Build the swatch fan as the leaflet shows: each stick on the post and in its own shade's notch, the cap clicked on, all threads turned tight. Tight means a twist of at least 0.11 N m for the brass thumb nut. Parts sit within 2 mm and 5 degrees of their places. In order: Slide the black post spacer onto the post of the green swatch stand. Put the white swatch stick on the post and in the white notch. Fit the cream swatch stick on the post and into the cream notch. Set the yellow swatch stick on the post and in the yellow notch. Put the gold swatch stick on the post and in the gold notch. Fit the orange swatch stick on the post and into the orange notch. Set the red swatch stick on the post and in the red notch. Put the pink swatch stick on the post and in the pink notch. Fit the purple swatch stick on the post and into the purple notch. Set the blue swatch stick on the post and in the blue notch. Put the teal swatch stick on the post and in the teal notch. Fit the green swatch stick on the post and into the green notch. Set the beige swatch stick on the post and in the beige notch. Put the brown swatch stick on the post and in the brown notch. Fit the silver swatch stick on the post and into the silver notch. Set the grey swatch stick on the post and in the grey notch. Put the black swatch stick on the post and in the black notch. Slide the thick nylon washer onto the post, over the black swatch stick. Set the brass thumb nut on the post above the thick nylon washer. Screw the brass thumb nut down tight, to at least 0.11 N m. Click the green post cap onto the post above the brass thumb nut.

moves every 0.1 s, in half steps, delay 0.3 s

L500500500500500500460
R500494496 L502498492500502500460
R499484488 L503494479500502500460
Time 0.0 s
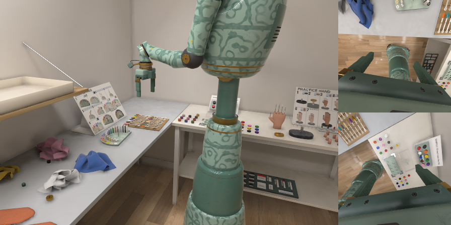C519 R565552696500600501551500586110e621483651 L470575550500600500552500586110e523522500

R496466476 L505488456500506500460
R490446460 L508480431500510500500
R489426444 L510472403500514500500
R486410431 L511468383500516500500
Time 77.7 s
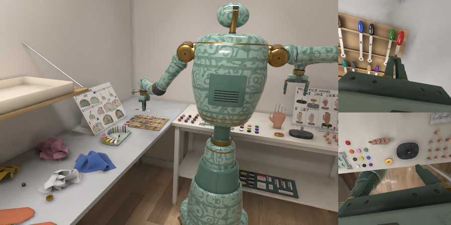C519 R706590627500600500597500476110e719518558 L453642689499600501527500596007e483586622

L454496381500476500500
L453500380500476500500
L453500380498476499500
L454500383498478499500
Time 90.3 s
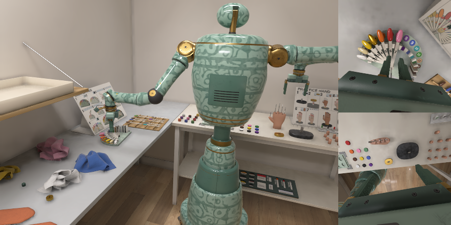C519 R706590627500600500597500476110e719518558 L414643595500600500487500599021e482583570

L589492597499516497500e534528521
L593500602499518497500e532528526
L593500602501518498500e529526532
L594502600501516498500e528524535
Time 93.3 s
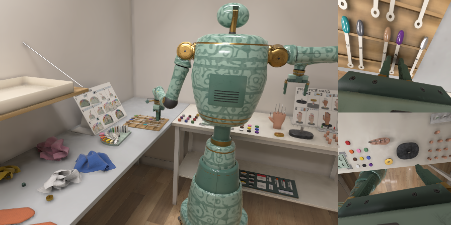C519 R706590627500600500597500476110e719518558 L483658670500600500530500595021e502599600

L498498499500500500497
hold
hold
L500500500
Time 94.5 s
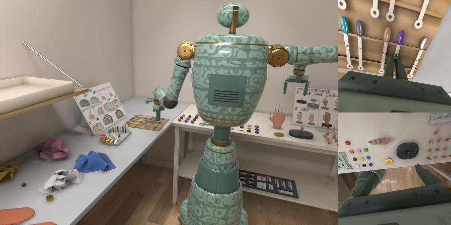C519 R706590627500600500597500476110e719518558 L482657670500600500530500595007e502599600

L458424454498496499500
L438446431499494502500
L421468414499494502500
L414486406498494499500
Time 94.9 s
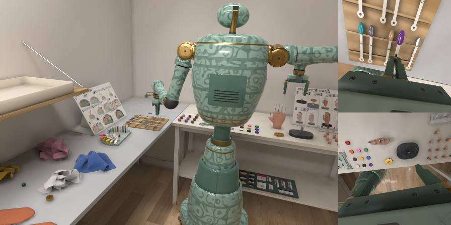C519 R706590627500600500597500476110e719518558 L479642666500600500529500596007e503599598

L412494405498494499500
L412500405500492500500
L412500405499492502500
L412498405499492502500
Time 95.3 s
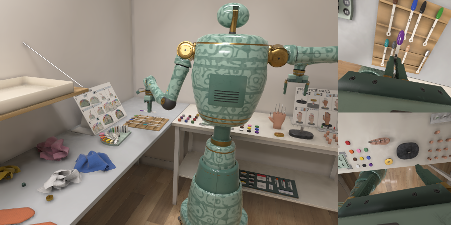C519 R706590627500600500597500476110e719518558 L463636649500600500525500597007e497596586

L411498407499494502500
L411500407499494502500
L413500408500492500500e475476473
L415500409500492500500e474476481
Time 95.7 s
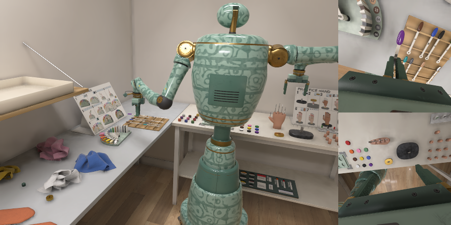C519 R706590627500600500597500476110e719518558 L444636629500600500519500598007e492591575

L419500413499494502500e470476484
L434504429499496502500
L451506446499496502500
L469508468
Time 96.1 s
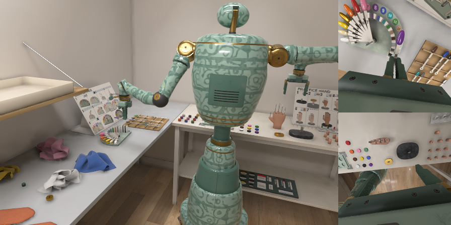C519 R706590627500600500597500476110e719518558 L424636607501600501513499599007e486586571

L485508484
L495506496
hold
hold
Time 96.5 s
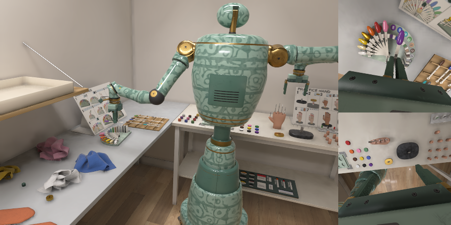C519 R706590627500600500597500476110e719518558 L417638599500600500512500599007e482583570

hold
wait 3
L493502492500498500500
L484502486
L480502482
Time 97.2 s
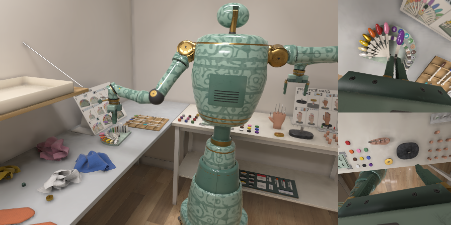C519 R706590627500600500597500476110e719518558 L417638599500600500512500599007e482583570

L481504484
L487508490
L495510496
L498512499
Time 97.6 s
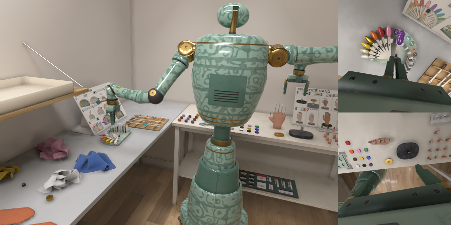C519 R706590627500600500597500476110e719518558 L414639596500600500511500599007e480582570

L500518500
L500534500
L500548500
L498546499
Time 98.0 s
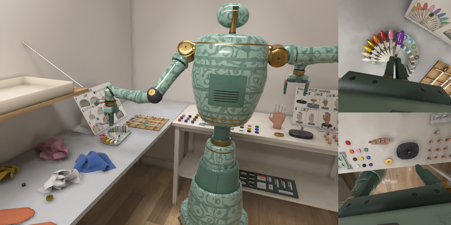C519 R706590627500600500597500476110e719518558 L412641595500600500511500599007e480582571

L497536501500498500514
L500520500
L500504500
hold
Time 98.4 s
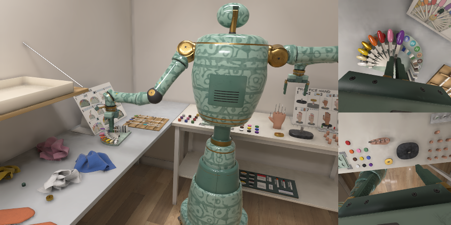C519 R706590627500600500597500476110e719518558 L412650595500600500511500599012e479583573

hold
hold
L500488500
L502474501
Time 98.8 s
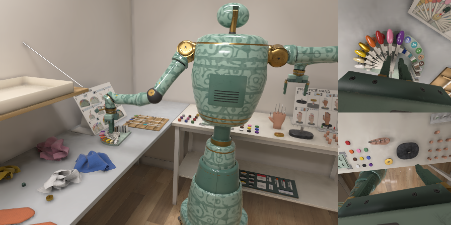C519 R706590627500600500597500476110e719518558 L412652595500600500510500599021e480583574

L506456507500502500500
L511442519
L522442543500504500500e508506502
L534452569500506500500e510514516
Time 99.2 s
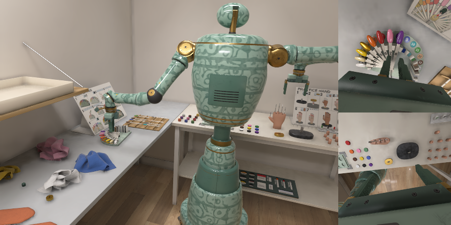C519 R706590627500600500597500476110e719518558 L413648596500600500510500599021e480583572

L547470593498508499500
L552486606499508497500
L553496612501508498500
L553500612501508498500e506520552
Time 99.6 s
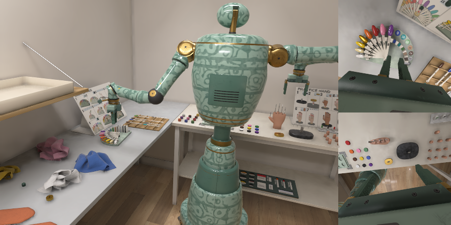C519 R706590627500600500597500476110e719518558 L419637609499600500514500599021e482585574

L553502612501508498500e506520558
L553502612501508498500e504516562
L553506612500508500500
L552512609500508500500
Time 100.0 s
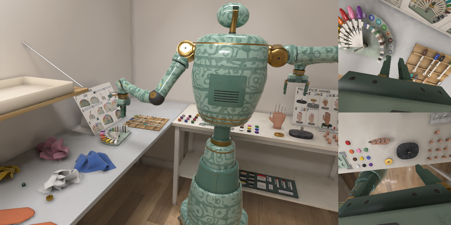C519 R706590627500600500597500476110e719518558 L429636629500600500519500598021e483589584

L549526603501508498500
L544538594503506499500
L534552569503504499500
L520558543502504501500
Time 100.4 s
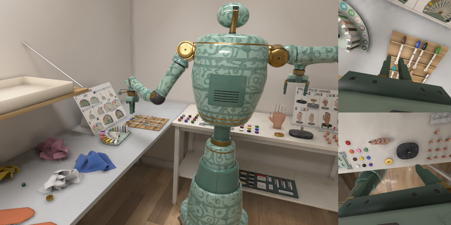C519 R706590627500600500597500476110e719518558 L440638653500600499525501597021e484591598

L508548519
L502534505
L498516499
L499506497
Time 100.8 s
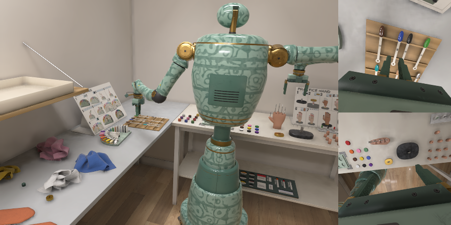C519 R706590627500600500597500476110e719518558 L446650666500600500529501596021e485591605

hold
hold
hold
hold
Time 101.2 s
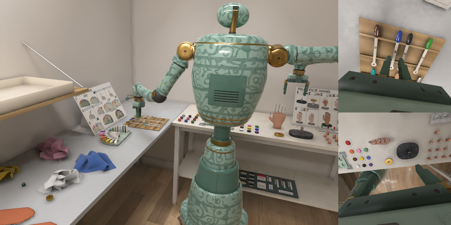C519 R706590627500600500597500476110e719518558 L446652666500600500529500596021e485591605

hold
L500512500
L500524500500502500500
L500528500
L501526498
L501516498
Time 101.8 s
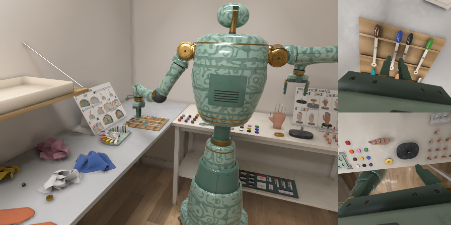C519 R706590627500600500597500476110e719518558 L446654666500600500529500596021e485591605

L498506499500500500486
hold
hold
L500500500500500500497
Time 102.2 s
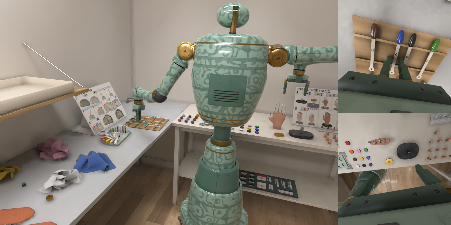C519 R706590627500600500597500476110e719518558 L446658666500600500530500596021e485591606

hold
hold
hold
hold
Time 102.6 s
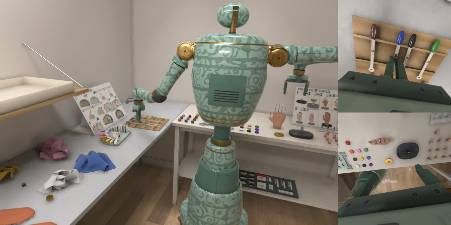C519 R706590627500600500597500476110e719518558 L446658666500600500530500596007e485591606

L500488500
L498472499
L496446494
L495426487
L486418465
L476424438500502500500
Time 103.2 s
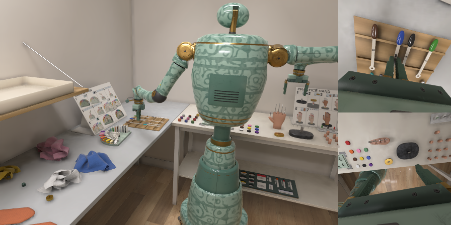C519 R706590627500600500597500476110e719518558 L446653665500600500530500596007e485591605

L462446411498504499500
L454470392498504499500
L450488381
L450496381500502500500e502488430
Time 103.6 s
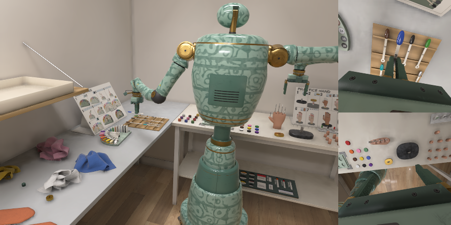C519 R706590627500600500597500476110e719518558 L442638656499600501530499595007e484591596

L450498381498504499500e503488437
L450500381
L449502383499502502500
L451502388499502502500
